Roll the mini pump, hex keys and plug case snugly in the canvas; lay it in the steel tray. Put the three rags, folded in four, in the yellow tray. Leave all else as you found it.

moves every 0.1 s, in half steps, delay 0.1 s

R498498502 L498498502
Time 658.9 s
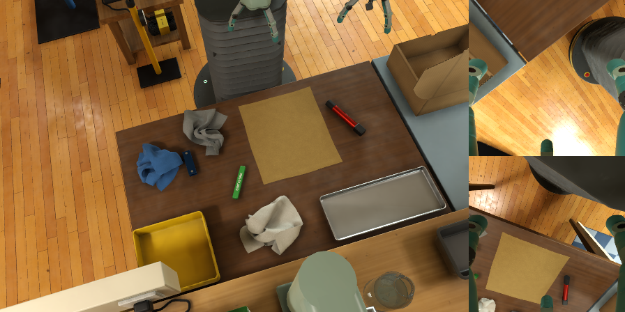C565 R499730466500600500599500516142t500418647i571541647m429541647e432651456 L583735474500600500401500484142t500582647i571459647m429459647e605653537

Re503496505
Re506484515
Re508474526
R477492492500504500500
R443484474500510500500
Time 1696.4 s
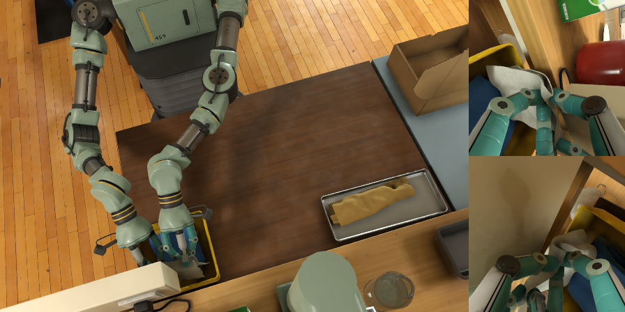C565 R427755288537556425498581559016t500507637i505520647m493519648e366750383 L447755294515556418534420451002t500511648i507494646m496493645e473718404

R493500527510502504500i495484495m505484495 L500500526510506504500
R493500527510502504500 L497498528510506502500e520492499
R494498525510502504500 L497498528510506502500
R495498519 L500498522
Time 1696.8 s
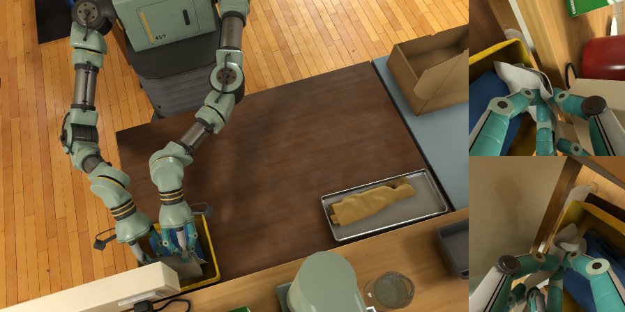C565 R426756291535560428498578563015t500506637i505520647m493519648e365750383 L446755297511560421534423446003t500511648i508494646m496493645e478718404

hold
R499496508
hold
hold
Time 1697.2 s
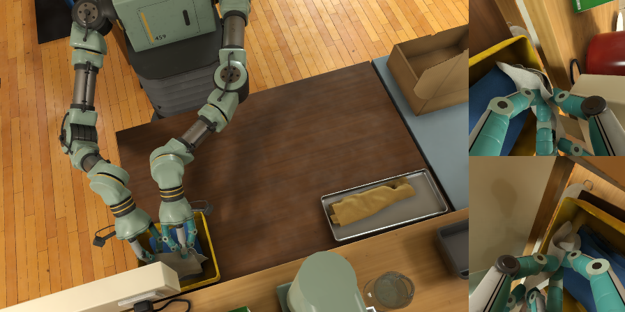C565 R426756294534562429498576565015t500507636i505520647m493519648e364750383 L446756299509562422533425443003t500511648i508494646m496493645e480717404

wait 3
Rm505484495
hold
hold
R499498504504500501500 L501500508502500502500
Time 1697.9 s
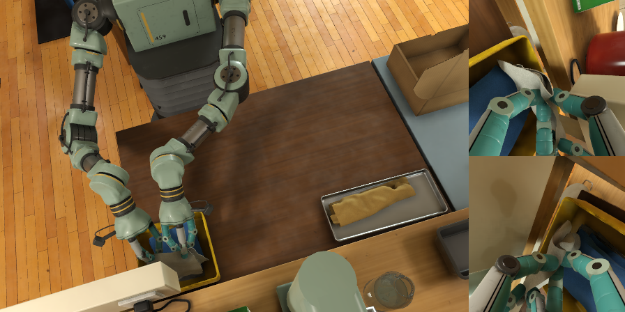C565 R425756294534562429498576565015t500507637i505520647m493519648e364750383 L446756299509563423533425443003t500511648i508494646m496493645e480716404

R499500506506498501500 L500504514506502503500
R499500508510498504500 L499508520510502504500
R498500510512498504500 L498508522512502504500
R498500510512498504500 L496510524512502504500
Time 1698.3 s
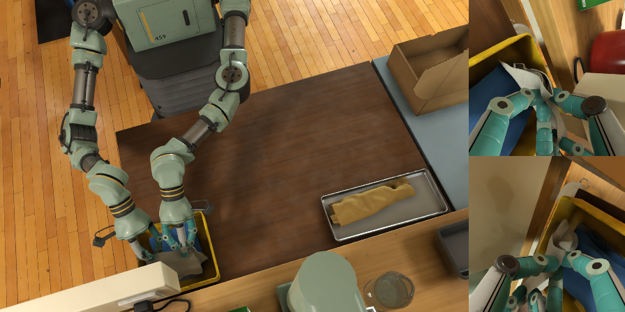C565 R425757294533565432497573568015t500507636i505520647m493519648e364749383 L445757301508565424533427441003t500511648i508494646m496493645e481717404

R498502510512496504500 L496510524512502504500
R496506512512496504500 L496510524513504504500
R496506513512496504500 L496510524513504504500
R495508517513498504500 L496510522513504504500
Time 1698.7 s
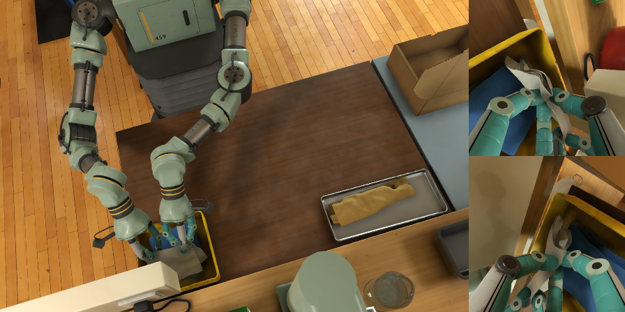C565 R425758295533570436494569572015t500506637i505520647m493518648e365747382 L445759304506570429534431436003t500511648i508494646m496493645e482717404

R495508517513498504500 L496510522512502504500
R497510520513498504500 L498510522512502504500
R497510518512498502500 L498510522512502504500
R497510518512498504500 L498510522513502504500
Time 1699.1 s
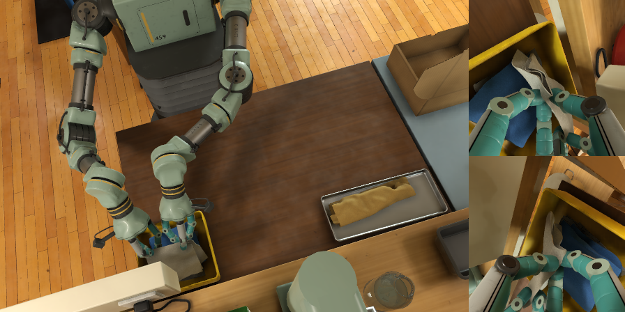C565 R424760298532575442492563577015t500507636i505520647m493519648e364746381 L444761306503574433534437431003t500511648i508494646m495493645e483717404

R497512518513496504500 L499510520513504504500
R497512518513496504500 L497512520513504504500
R497512518513496504500e514496498 L497512520513504504500
R497512518513496504500 L497512520513502504500
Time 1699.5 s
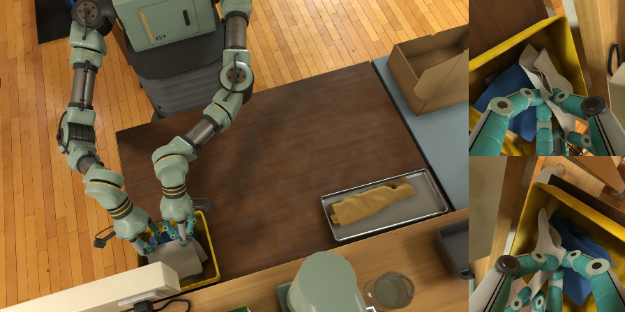C565 R423762300532579448489558581014t500506637i505520647m493518648e364746381 L443763309500579439534442426003t500511647i508494647m495493645e483718404

R497514518515496505500 L497510520513502504500
R497510516 L499508518512502504500
L500504512508502501500
R499500508504500501500
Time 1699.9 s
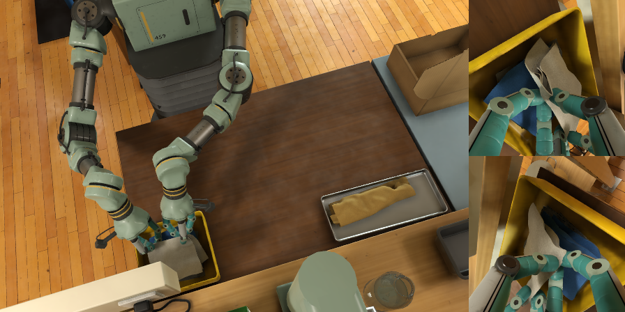C565 R423765302531583454487552584015t500507636i505520647m493519648e366745381 L442766311498583444534448422003t500511647i508494647m496493645e482718404

L501498506
hold
hold
hold
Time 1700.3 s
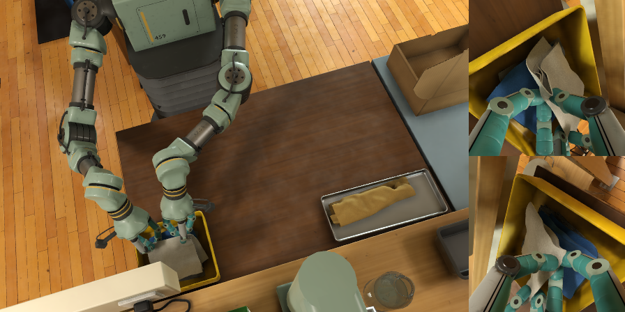C565 R423765303531584455487551585015t500506637i505520647m493518648e366745381 L442766312498584445534449421003t500510647i508494647m495493645e482718404

hold
hold
R503496505 L505496507
L507496507
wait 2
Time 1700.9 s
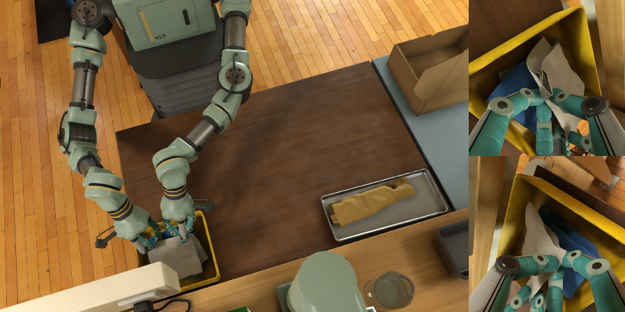C565 R423765303531584455487551585015t500507636i505520647m493519648e366745381 L442766312498584445534449421003t500510647i508494647m495493645e482718404

hold
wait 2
R499500506504498501500 L501502508504502503500
R498506510508498503500 L500506512508502503500
R498510512512498504500 L500510514512504504500
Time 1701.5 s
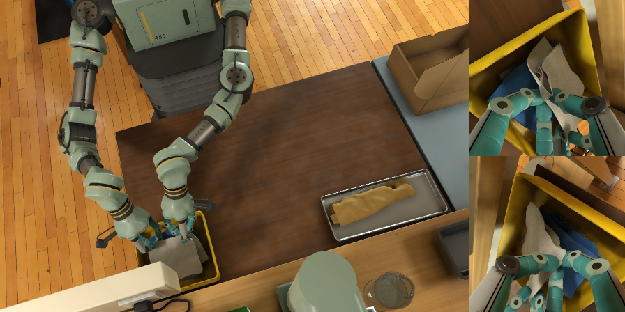C565 R423765303531584455487551585015t500507636i505520647m493519648e366745381 L443766312498584446534450421003t500510647i508494647m495493645e483718404

R498512514513496504500 L499512516513502504500
R498512514513496504500 L499512516513502504500
R498514514513496504500 L497514518513502504500
R498518514513496504500 L499516518515504505500
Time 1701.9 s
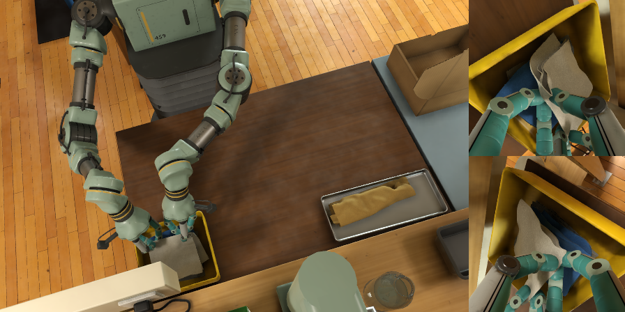C565 R422768305530587461484545588015t500506637i505520647m493519648e367744380 L442768314495587451534456417003t500510647i508494647m495493645e481718404

R497520516515498505500 L499518516515504505500
R497524516515496505500 L499522516515504505500
R498522514515498505500 L499522516513504504500
R498516510 L500516514510502504500
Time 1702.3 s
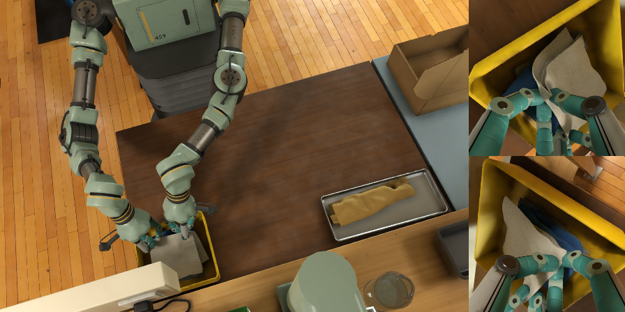C565 R422771307529591469482537591015t500507636i505520647m493519648e368743380 L442772315492591459533463413003t500510647i508494647m495493645e477719404

hold
R501500506
hold
hold
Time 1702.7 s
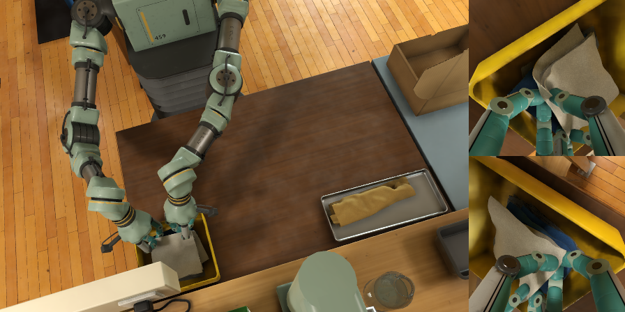C565 R422774308527592473481533593015t500506636i505520647m493519648e369743380 L441774316490592463533468411003t500510647i508494647m495493645e475720404

hold
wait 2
L503496509
hold
hold
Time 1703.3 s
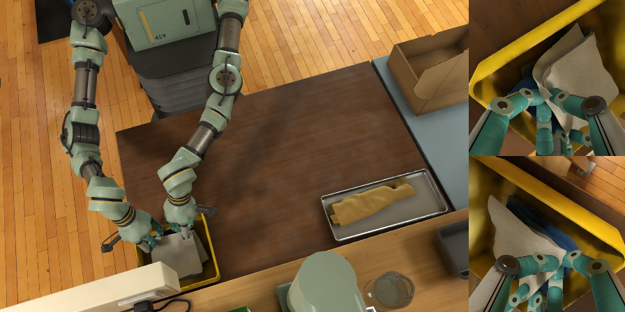C565 R422774308527592473481533593015t500507636i505520647m493519648e369743380 L441774317490592463533468411003t500510647i508494647m495493645e475720404

L503496509
hold
hold
hold
hold
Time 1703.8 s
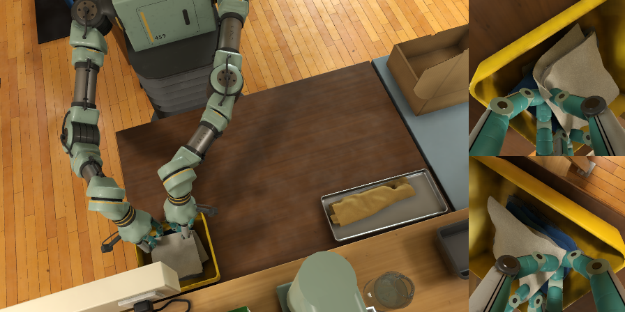C565 R422774308527592473481533593015t500507636i505520647m493519648e369743380 L441774317490592463533468411003t500510647i508494647m495493645e475720404

Lt500500498i501501500m496502501
Lt500507498
Lt500507498
Lt500509500
Lt500512501
